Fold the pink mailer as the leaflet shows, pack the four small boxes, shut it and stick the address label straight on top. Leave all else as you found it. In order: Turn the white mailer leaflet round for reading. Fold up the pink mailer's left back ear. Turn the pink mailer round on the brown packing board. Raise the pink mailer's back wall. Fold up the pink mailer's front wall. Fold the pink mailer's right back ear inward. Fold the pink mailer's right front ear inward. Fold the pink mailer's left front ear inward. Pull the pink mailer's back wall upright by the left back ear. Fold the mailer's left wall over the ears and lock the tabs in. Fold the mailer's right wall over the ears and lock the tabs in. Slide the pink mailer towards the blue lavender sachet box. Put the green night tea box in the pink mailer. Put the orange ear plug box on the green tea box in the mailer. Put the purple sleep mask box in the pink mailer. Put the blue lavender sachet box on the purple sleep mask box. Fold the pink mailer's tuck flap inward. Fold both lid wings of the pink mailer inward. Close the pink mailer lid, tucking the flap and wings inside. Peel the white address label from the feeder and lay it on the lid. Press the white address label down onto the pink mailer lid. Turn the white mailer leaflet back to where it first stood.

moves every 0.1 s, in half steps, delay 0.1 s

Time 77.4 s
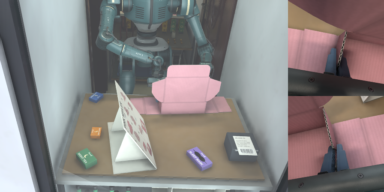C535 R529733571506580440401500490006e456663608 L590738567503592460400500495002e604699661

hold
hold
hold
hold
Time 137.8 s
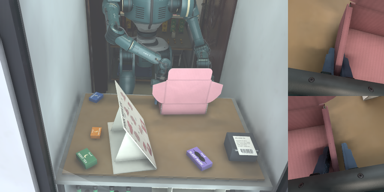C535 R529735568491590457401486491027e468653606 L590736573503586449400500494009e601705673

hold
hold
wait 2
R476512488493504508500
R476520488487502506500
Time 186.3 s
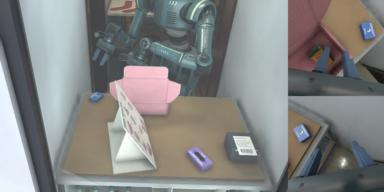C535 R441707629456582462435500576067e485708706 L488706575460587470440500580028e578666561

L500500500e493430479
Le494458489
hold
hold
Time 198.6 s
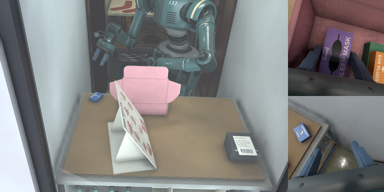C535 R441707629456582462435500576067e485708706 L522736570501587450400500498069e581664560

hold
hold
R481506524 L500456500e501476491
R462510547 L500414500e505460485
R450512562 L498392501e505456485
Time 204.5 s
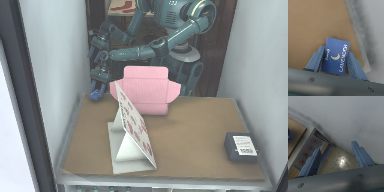C535 R431710641456582462435500576067e483708717 L444730580476587456412500547049e527662588

L591438474500480500500
L602448470500478500500
L607460473502478499500e571480437
L613470477502478499500
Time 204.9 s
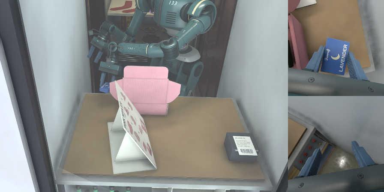C535 R431710641456582462434500576067e483708717 L461716576481586453407500536049e539656573

L617482482499476498500
L619492488499476498500
L620500492499476498500
L620504492502478499500e583502471
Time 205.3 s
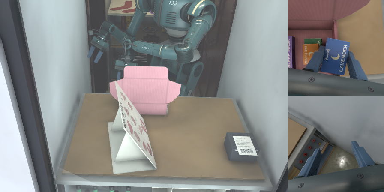C535 R431710641456582462434500576067e483708717 L485712572489587451402500521049e555655563

L622506491502478499500e584496475
L618508492499478498500
L608522494499480498500
L590538496500482500500
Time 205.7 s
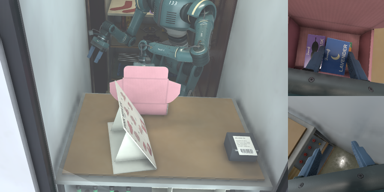C535 R431710641456582462434500576067e483708717 L510712571497587450400500506049e573654558

L552564497
L519580500
L501570502501500497500e493526509
L498546501502500499517e491512505
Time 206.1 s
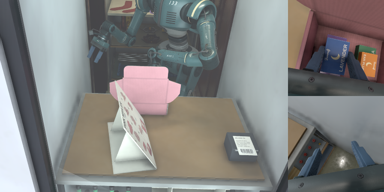C535 R431710641456582462435500576067e483708717 L522724570501587450400500498049e582660558

L500522500
L500508500500500500500
hold
hold
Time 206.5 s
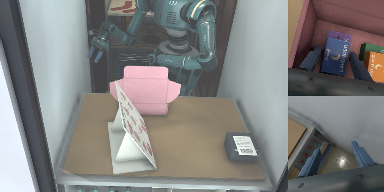C535 R431710641456582462435500576067e483708717 L522731570501587450400500498066e581661559

hold
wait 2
L500498500
hold
hold
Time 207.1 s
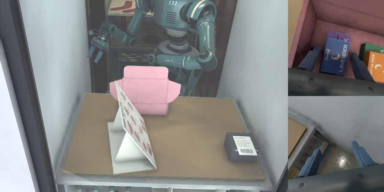C535 R431710641456582462435500576067e483708717 L522730570501587450400500498066e581661559

hold
R523524524 L500456500
R546548547 L498412501498500501500
R557560560 L487390500495506504500
R552554556 L472398499491514505500e488456489
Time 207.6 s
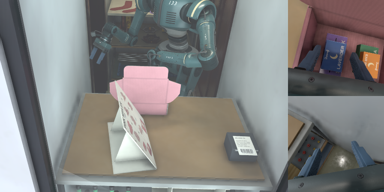C535 R435715646457582462434500576067e488709723 L521722570501587450400500498066e582658558

R533536535 L453412500487522507500e474460492
R513514512 L439424500484528508500e466466495
L432432501482530510500e466474499
L432432499481532511500e468470501
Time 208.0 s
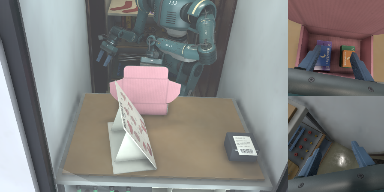C535 R443722653456582462435500576067e497710735 L513703571489582444401495513066e578650556

L432432494481532511500
L430434489481532511500
R500500500 L429436485483532512500
L429436485483532512500
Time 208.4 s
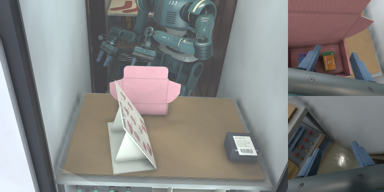C535 R443722653456582462435500576067e497710735 L498689569469572438407491536066e573644556

L428434483481530513500
L428436483481530511500e497468497
L429436485481532511500
L431436484481532511500
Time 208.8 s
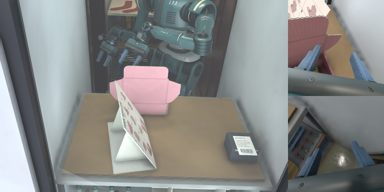C535 R443722653456582462435500576067e497710735 L483675566450561439418490557066e571639556

L429438480483532512500
L430440476483532512500
L431442473482532510500e504484499
Re500500500 L431442471481532511500e500482500
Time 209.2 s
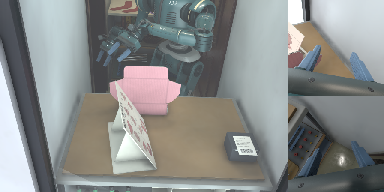C535 R443722653456582462435500576067e497710734 L469662562432549445434493575066e571635555

L430442470481532513500e494484502
L435450472482530510500e494488502
L458464483490520508500
hold
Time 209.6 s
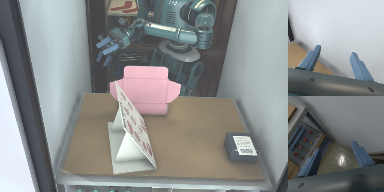C535 R443722653456582462435500576067e497710735 L454650555417536456453500588066e570631556

hold
hold
hold
hold
L500502500
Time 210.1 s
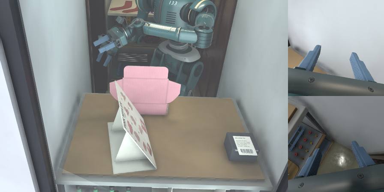C535 R443722653456582462435500576067e497710734 L452649555415534459456500590066e570631556

hold
L500502500
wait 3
Le500512500
Re500500500 Le497540499
Le496566501
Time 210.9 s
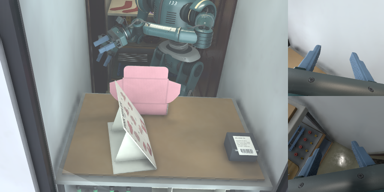C535 R443722653456582462435500576067e497710734 L452649555415534459456500590066e570632556

Le491568505
Le491572510
Le488570513
Le484566516
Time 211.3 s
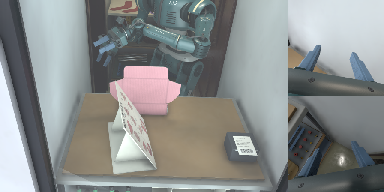C535 R443722653456582462435500576067e497710735 L452649555416535459456500590066e569645557

Le482570521
L499498498e480570526
Le476572534
Le473568537
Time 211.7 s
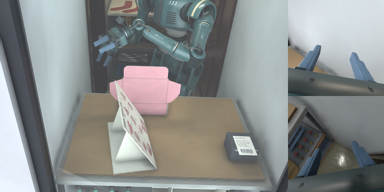C535 R443722653456582462435500576067e497710734 L452649555416535459457500590066e565660561

L502500499e470566542
Le468562547
L500500500501498502500e464560555
Le460556561
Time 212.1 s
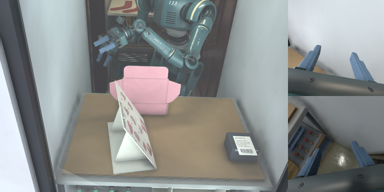C535 R443722653456582462435500576067e497710734 L452649555415535459457500590066e559673570

L500500500e457550564
Le468532547
L499500498
hold
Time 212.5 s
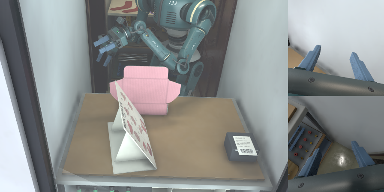C535 R443722653456582462435500576067e497710734 L452649555415534459456500590066e552683581

hold
hold
hold
B498498506
B495494517
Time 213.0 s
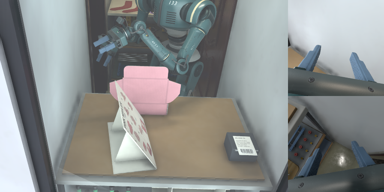C535 R443722653456582462435500576067e497710734 L452649555415534459456500590066e552683582

B491489530
B488485542
B485481552
B483478561
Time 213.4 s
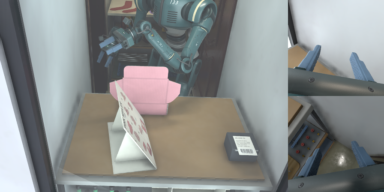C535 R445722649459582459429500570067e493710735 L462649552419534452449500586066e559683586

L500500502 B481475569
B480472575
B479471579
B478471581
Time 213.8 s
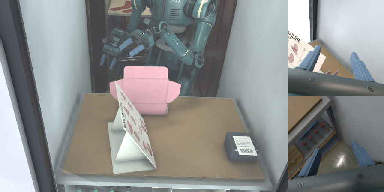C535 R452722641468582452417500555067e483710734 L488649548430534438434500575066e577684601

B478471580
B479471578
B480473574
B481475568
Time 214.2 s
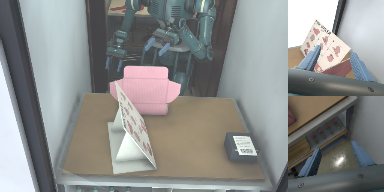C535 R463722633480582446406500535067e471710730 L519649551446534423418500558066e593684623

B483479559
B486482550
B489486539
B493490527
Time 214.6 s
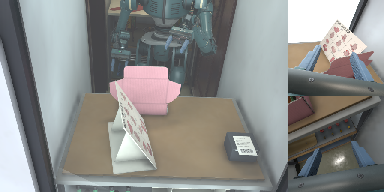C535 R472722629490582443402500517067e463710726 L542649558460534415409500542066e602684642

B496495515
hold
hold
hold
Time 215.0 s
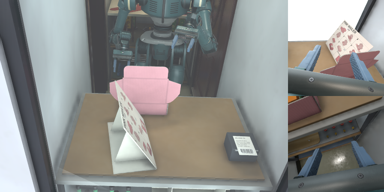C535 R475722627493582443401500512067e461710724 L549649561465534413407500537066e604684648

hold
hold
hold
R500504500 L500504500
R500514500e500514500 L500514500e500514500
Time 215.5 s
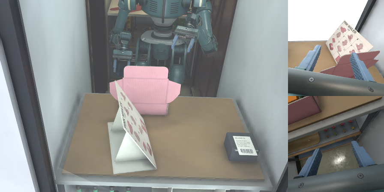C535 R475722627493582443401500512067e461710724 L549649561465534413407500537066e604684648

R500528500e500530500 L500528500e500530500
R500542500e500542500 L500542500e500542500
R500550500e500544504 L500552500e501548503
R500556500e500544504 L500556500e502550505
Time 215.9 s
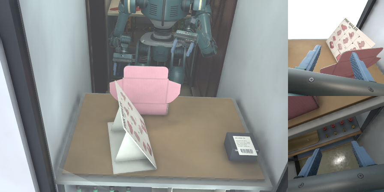C535 R475729627493582443401500512067e461715724 L549656561465534413407500537066e604689648

R500550500e501544503 L500548500e501546503
R500542500e500544500 L500540500e500542500
R500540500e501544498 L500540500e499542497
R500542500e500544500 L500542500e500542500
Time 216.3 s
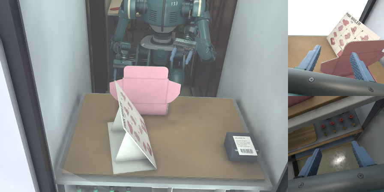C535 R475739627493582443401500512067e461724725 L549666561465534413407500537066e604699648

R500542500e500544500 L500542500e500542500
R500542500e500542500 L500542500e500542500
R500540500e500542500 L500540500e500542500
R500538500e499542497 L500538500e499540497
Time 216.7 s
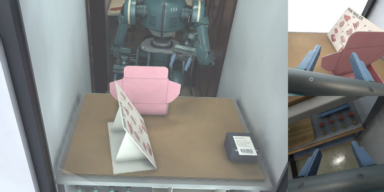C535 R475748627493582443401500512067e461733725 L549675561465534413407500537066e604708648

R500526500e499540493 L500526500e499532493
R500512500 L500512500
hold
hold
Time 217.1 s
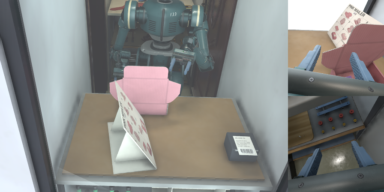C535 R475753627493582443401500512067e461741724 L549680561465534413407500537066e604714647

hold
hold
E498500
E481494
E452483
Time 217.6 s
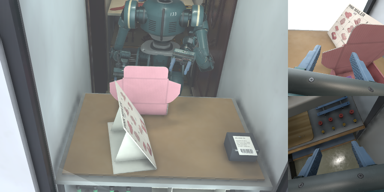C535 R475753627493582443401500512067e461740724 L549680561465534413407500537066e604714648

E418471
E395462
E390461
E407467
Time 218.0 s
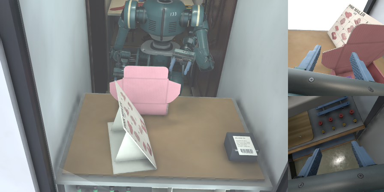C535 R475753627493582443401500512067e461740724 L549680561465534413407500537066e604714648

E439478
hold
hold
hold
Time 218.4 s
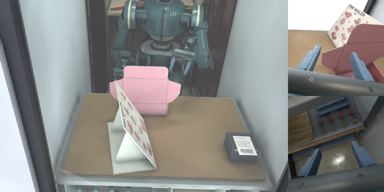C535 R475753627493582443401500512067e461740724 L549680561465534413407500537066e604714648

hold
hold
hold
R505466476500488510495 L498528498500500500526
R509434455498476519500 L495556497
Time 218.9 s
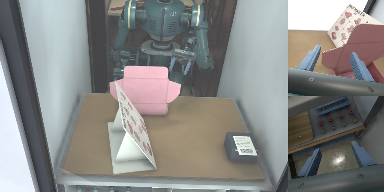C535 R475753627493582443401499511067e461740724 L549680561465534413407500537066e604714648

R511416443499468523500 L497572495500502500500
R513418444499468523500 L497564495
R511416443499468525500 L497542496
R511418445499470523500
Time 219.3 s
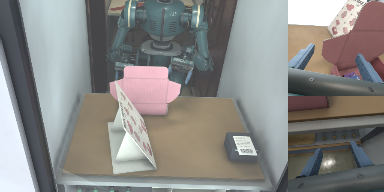C535 R478735616493580440402483489062e456737705 L548694560464534413407500538092e605720653

R511418445499470523500
R513418444499470523500
R513418444499468523500
R513418444499468523500
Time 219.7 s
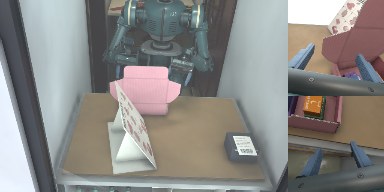C535 R480718604492578438411467469062e454728685 L548694560464534413407500538092e605721654

R511418445497470523500
R513418444497470523500
R513418446499470523500
R511416447499468523500
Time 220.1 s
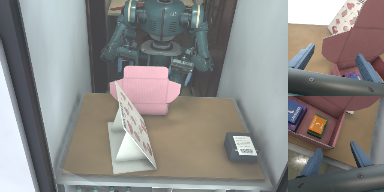C535 R483701592494576435427452451062e453716669 L548694560464534413407500538092e605721654

R510416449499468523500
R512420449497470523500
R514428438497470523500
R516436427499470523500
